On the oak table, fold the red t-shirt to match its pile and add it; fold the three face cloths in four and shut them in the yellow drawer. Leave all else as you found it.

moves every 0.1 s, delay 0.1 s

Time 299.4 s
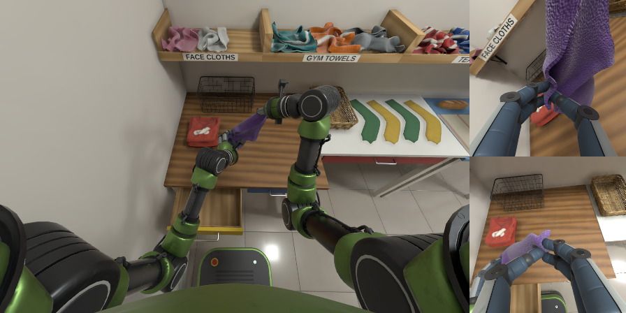C558 R535616368502577564600500497000t500485642i512500646m488497644e553646286 L495649369503532595563573474000t500506645i512495647m488495646e448657250 E500557

R504514489496500500500 L490496492498508514500
R504516488496500500500 L490495490498508514500
R504516488495500500500 L490494489498509514500
R504518488495500500500 L490493489498509514500
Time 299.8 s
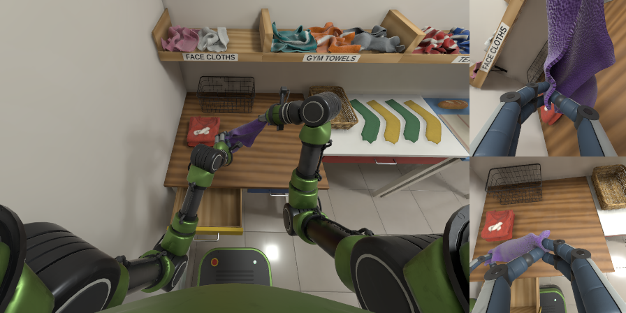C558 R536622364502580560600500497000t500485642i512500646m488497644e554648282 L491648366507535593547582466000t500506645i512495647m488495646e448657251 E500557

R503519489495500500500 L490492489498508514500
R503520488495500500500 L491492488499508514500
R503521488495500500500 L492492487499508515500
R503522487496500500500 L492492486498509515500
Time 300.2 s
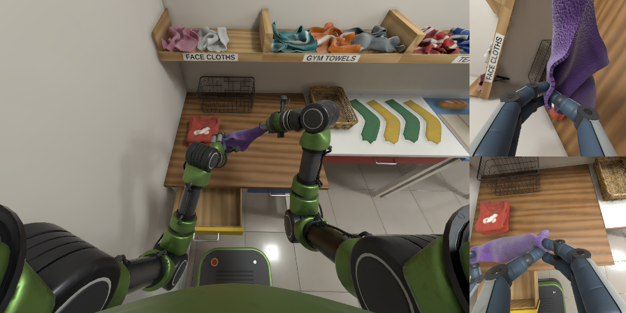C558 R537629360502584555600500497000t500485642i512500646m488497644e555650277 L488646362510538592528588461000t500506645i512495647m488495646e448657252 E500557

R502523487496500500500 L492491486498508514500
R502522488496500500500 L492492487498508513500
R502520489496500500500 L493492488499507512500
R502516491497500500500 L495494490499506510500
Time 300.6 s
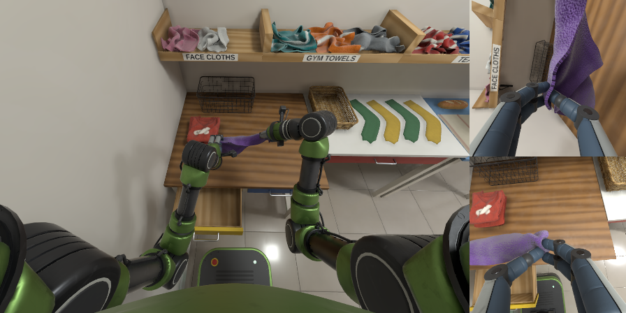C558 R538637356501586551600500497000t500485642i512500646m488497644e555653271 L485643358513542590509590457000t500506645i512495647m488495646e449657252 E500557

R501512493497500500500 L496495492499504507500
R500507495 L498497495499502504500
L499498497500501502500
hold
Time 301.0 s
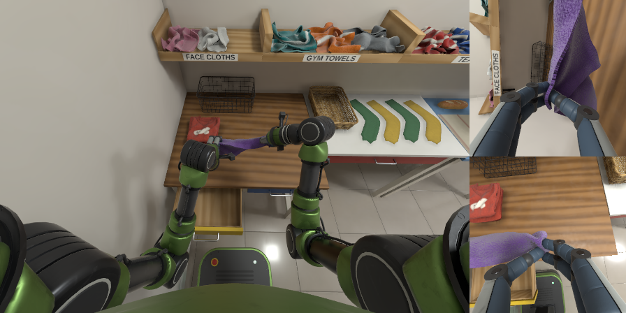C558 R539641354501588548600500497000t500485642i512500646m488497644e555654267 L484642355514544589499590456000t500506645i512495647m488495646e449657253 E500557

hold
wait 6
R499496502501500500500 L501501501500499498500
R497492505502500500500 L504502502501497496500
R495487508503500500500 L507505504501495493500
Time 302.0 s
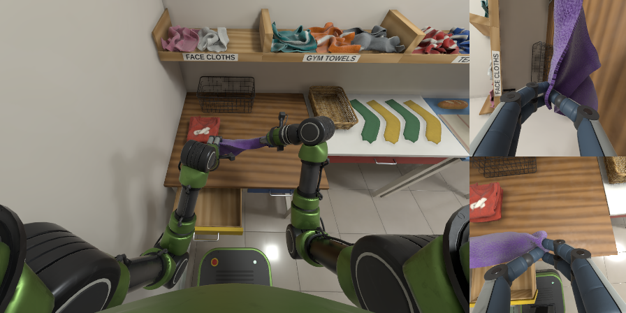C558 R539641354501588548600500497000t500485642i512500646m488497644e555654267 L484642355514544589499590456000t500506645i512495647m488495646e449657253 E500557

R494484510504500500500 L509507504501494490500
R493481513504500500500 L511509505501492487500
R492479514505500500500 L512510506502491485500
R492478515505500500500 L513510507502491484500
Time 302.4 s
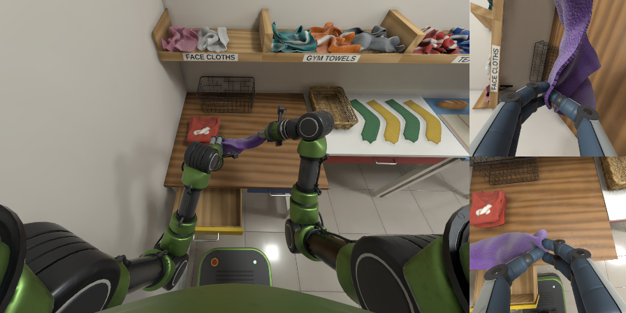C558 R537636358501586551600500497000t500485642i512500646m488497644e554653271 L487644357512541590512590457000t500506645i512495647m488496646e449657252 E500557

R492478514506500500500 L513510507502491484500
R492478514506500500500 L513508506502491485500
R492479513506500500500 L512508506502491485500
R492480512505500500500 L512507505502491485500
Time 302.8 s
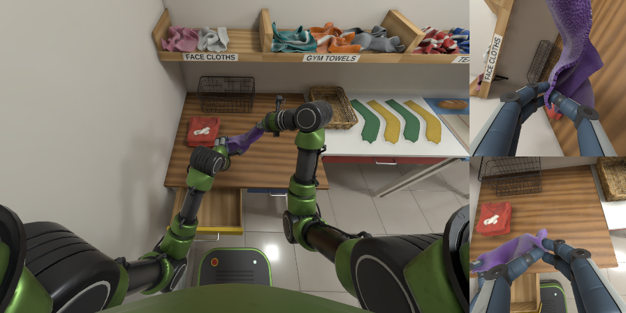C558 R534629364502582557600500497000t500485642i512500646m488497644e553650278 L492648360509537592534586462000t500506645i512495647m488496646e448657249 E500557

R493482511505500500500 L512506505502491484500
R493483510505500500500 L512504505502491484500
R493484509505500500500 L511503505502491484500
R492484508505500500500 L510501504503492484500
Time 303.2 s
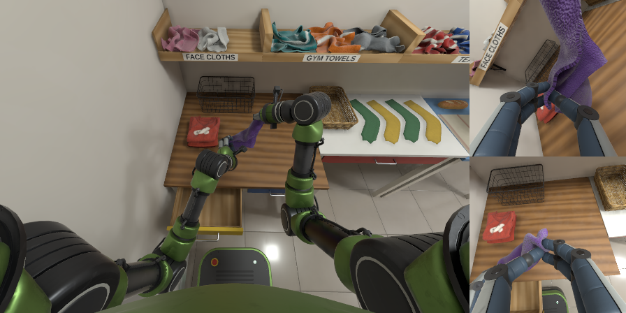C558 R532622369502579562600500497000t500485642i512500646m488497644e552648283 L496650362505534594554578469000t500506645i512495647m488496646e447657248 E500557

R493484508505500500500 L510501504503493484500
R493485507504500500500 L510500504504494483500
R493486507503500500500 L510499504504495483500
R493486507503500500500 L510500504504496483500
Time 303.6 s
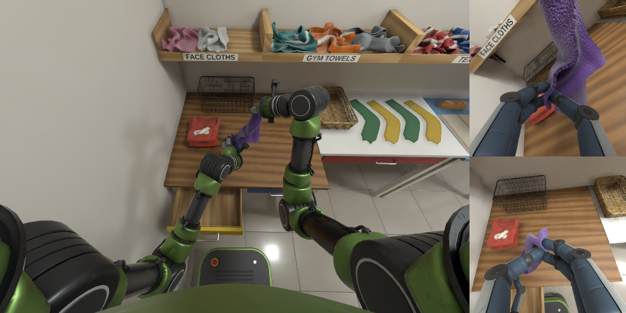C558 R529617372502575566600500497000t500485642i512500646m488497644e550646286 L499651364502530595571567477000t500505645i512495646m488496646e447657247 E500557

R493487507503500500500 L509500504503496483500
R494487506504500500500 L509500503503495483500
R494488506 L509500503504495483500
R494488505503500499500m500483489 L509499503504495482500
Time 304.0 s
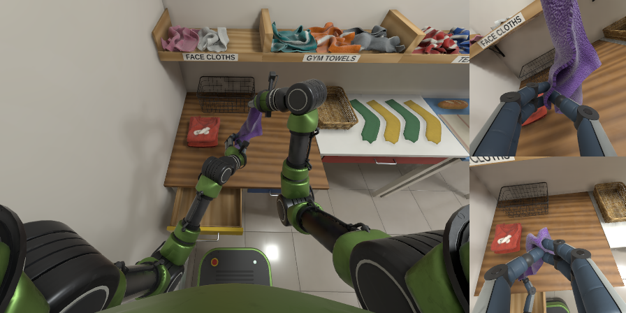C558 R527612375502573568600500497000t500485642i512500646m488497644e549644290 L503651366503526596584551484000t500505644i512495646m488496646e446657245 E500557

R494488505503500500500 L509499503504495482500
R493489505504500500500 L509499503504495483500
R494490504504500500500 L509500503504495483500
R494491503504500500500 L508500502503495483500
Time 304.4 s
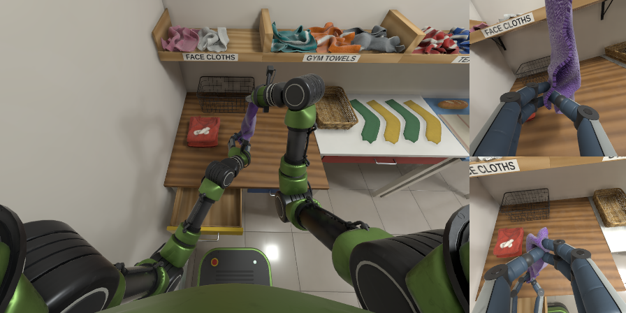C558 R525608377502570571600500497000t500485642i512500646m488497644e548642292 L506651368501522598594533491000t500505644i512495646m488496646e446657244 E500557

R495491503503500500500 L508500502503495483500
R495492502503500500500 L508499501504496484500
R495493502503500500500 L507499501504496485500
R496495501 L505500501503497488500
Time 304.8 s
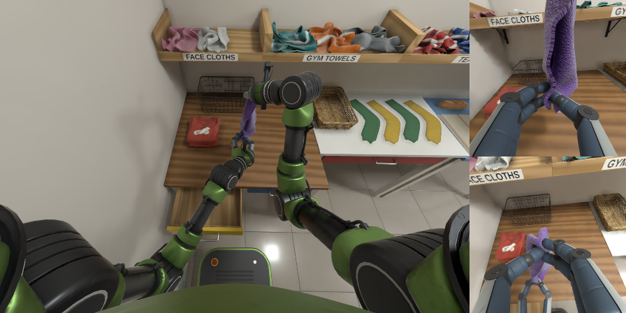C558 R523605379502568574600500497000t500485642i512500646m488497644e546641293 L509651369499518598599513498000t500505644i512495646m488496646e445657244 E500557

R497496500 L504500500502498491500
R498497499501500500500 L502499499501499495500
L501499499
hold
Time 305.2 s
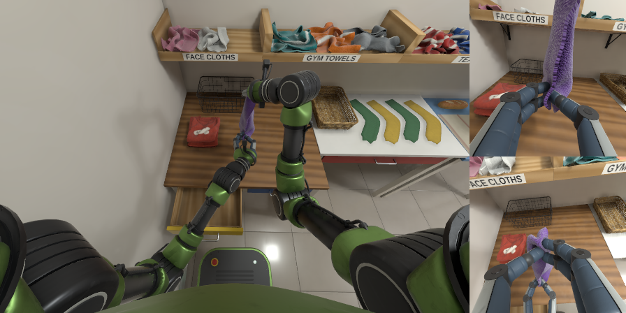C558 R522604380502566575600500497000t500485642i512500646m488497644e546641294 L511651369499516599600501501000t500505644i512495646m488496646e446657244 E500557

hold
L500499499
hold
hold
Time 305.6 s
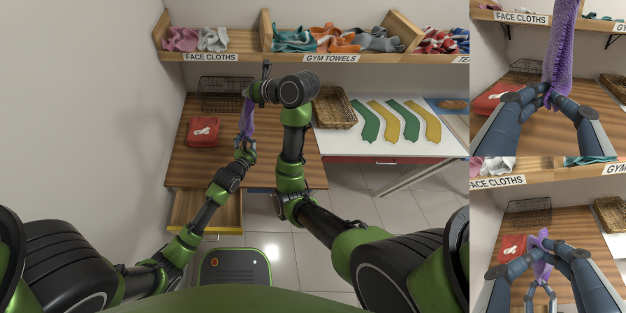C558 R521604380502566575600500497000t500485642i512500646m488497644e546641293 L511651369499516599600501501000t500505644i512495646m488496646e445657244 E500557

hold
hold
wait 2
Lt500476484i500519488m500519489
Lt500494494i500503495m500502496
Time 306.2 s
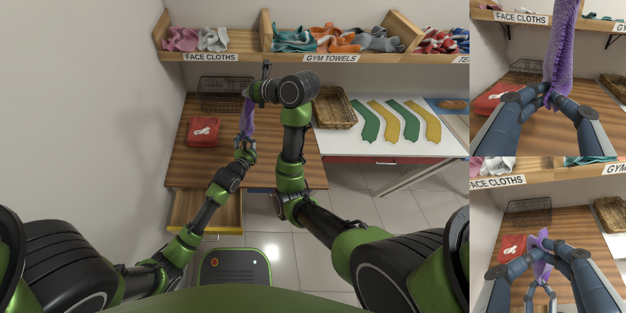C558 R521604380502566575600500497000t500485642i512500646m488497644e546641293 L511651369499516599600501501000t500505644i512495646m488496646e446657244 E500557

Lt500516500i500484500m500483500
Lt500523502i500478501m500480501
Lt500527503i500476502m500475502
Lt500516502i500485501m500485501
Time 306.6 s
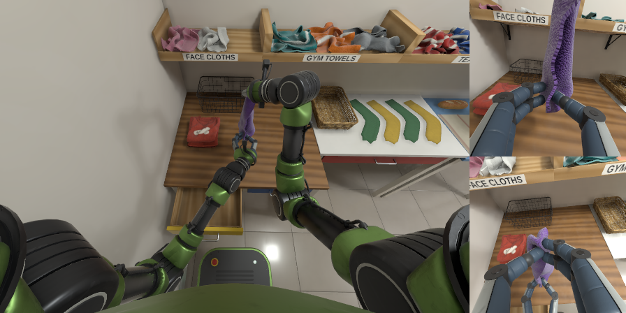C558 R521604380502566575600500497000t500485642i512500646m488497644e546641293 L511651369499516599600501501013t500515644i512485646m488486645e446657244 E500557

Lt500506500i500494500m500493500
Li500499500
Lt500499500i500501500
Lt500499500
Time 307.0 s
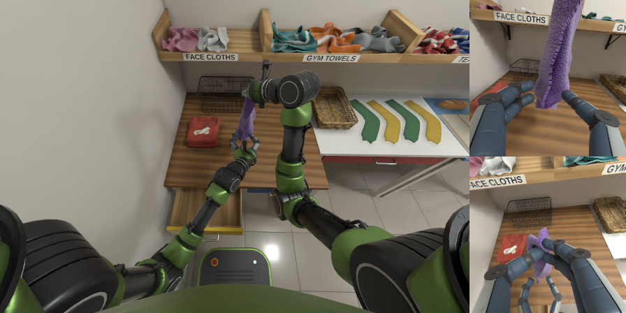C558 R521604380502566575600500497000t500485642i512500646m488497644e546641293 L511651369499516599600501501042t500530645i512471647m488472646e446657244 E500557

hold
hold
hold
hold
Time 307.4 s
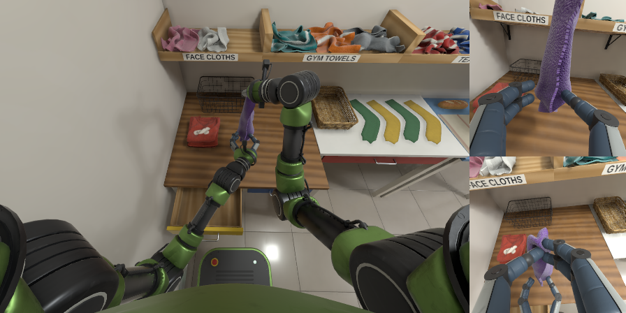C558 R521604380502566575600500497000t500485642i512500646m488497644e546641293 L511651369499516599600501501041t500529645i512472647m488472646e446657244 E500557

hold
hold
L500499498
L500499497
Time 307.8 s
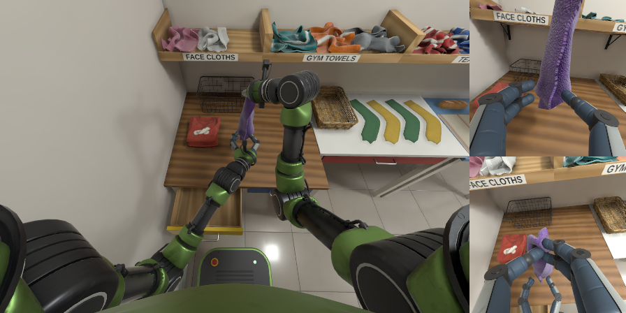C558 R521604380502566575600500497000t500485642i512500646m488497644e546641293 L511651369499516599600501501041t500529645i512472647m488472646e446657244 E500557

L500499494
L500498492
L500497488
L500497484
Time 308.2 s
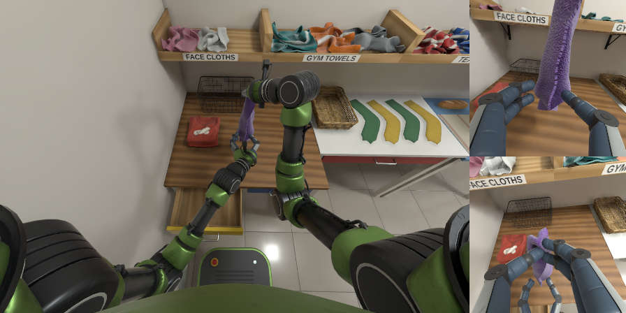C558 R521604380502566575600500497000t500485642i512500646m488497644e546641293 L511650368499516599600501501041t500529645i512472647m488472646e445657243 E500557

L501497479
L501495475
L501495473
L501495475
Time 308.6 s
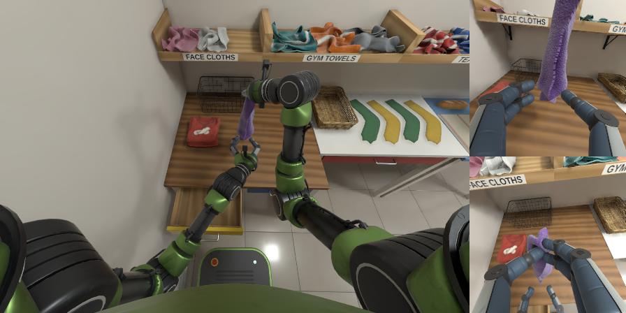C558 R522604380502566575600500497000t500485642i512500646m488497644e546641293 L511650362498516599600501501040t500529645i512472647m488472646e442657239 E500557

L500497479
L500497483
L500498488
hold
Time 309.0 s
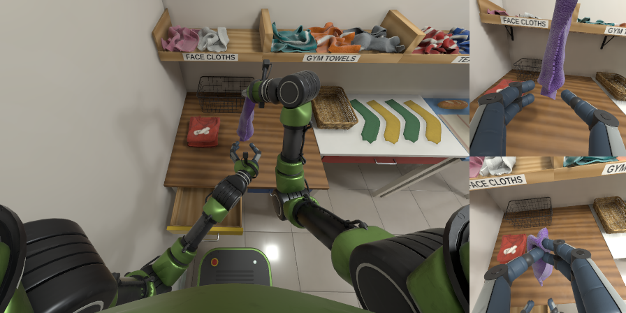C558 R522604380502566575600500497000t500485642i512500646m488497644e546641294 L511648354499516599600501501040t500529645i512472647m488472646e438657235 E500557

hold
hold
hold
hold
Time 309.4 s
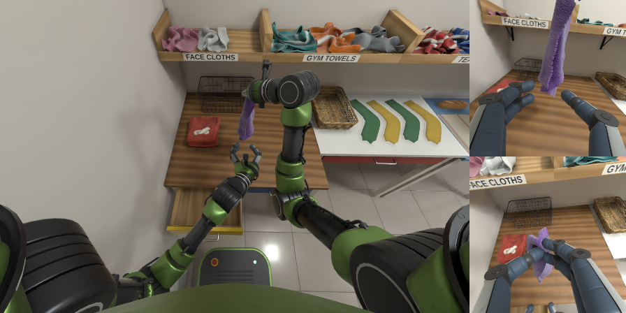C558 R522604380502566575600500497000t500485642i512500646m488497644e546641294 L511648353499516599600501501040t500529645i512472647m488472646e437657235 E500557

hold
hold
hold
hold
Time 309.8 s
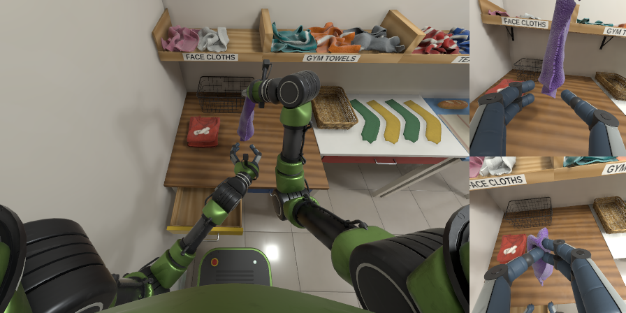C558 R522604380502566575600500497000t500485642i512500646m488497644e546641294 L511648353499516599600501501040t500529645i512472647m488472646e437657235 E500557

hold
hold
hold
hold
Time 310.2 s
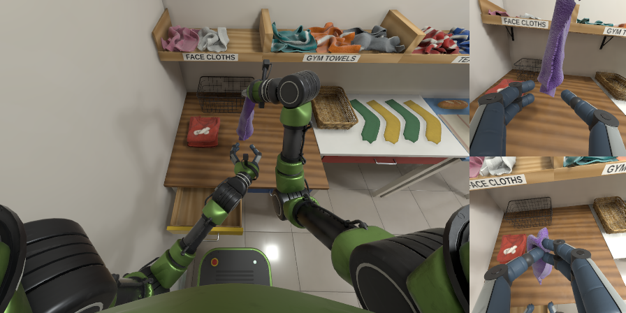C558 R522604380502566575600500497000t500485642i512500646m488497644e546641294 L511648353499516599600501501040t500529645i512472647m488472646e437657235 E500557

hold
hold
hold
hold
